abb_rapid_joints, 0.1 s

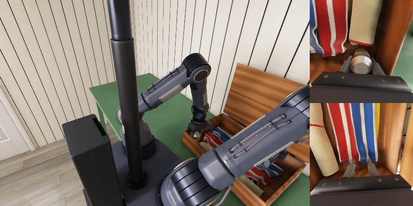R joints 3 45 -1 93 -35 33 -66, 557 -237 119, 21 0 -98, 98 -3 21, 36. L joints -40 64 -43 106 40 29 -113, 438 123 53, 0 0 -100, -100 3 0, 55. Torso joints 594. Base. Camera -181 -370 794, 46 70 -55, 84 -55 -1
T_ROB_R: MoveAbsJ [3.4,45.4,-1.2,92.7,-35.0,32.6,-66.4], vmax, fine, tool0;
T_ROB_R: g_MoveTo 36.3;
T_ROB_L: MoveAbsJ [-40.1,64.5,-42.7,106.4,40.2,29.2,-112.7], vmax, fine, tool0;
T_ROB_L: g_MoveTo 55.0;
Set_torso [593.8];
Set_base [0.0,0.0,0.0];

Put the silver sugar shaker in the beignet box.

T_ROB_L: MoveAbsJ [-40.2,64.5,-42.8,106.5,40.2,29.2,-112.7], vmax, fine, tool0;
T_ROB_L: g_MoveTo 67.0;
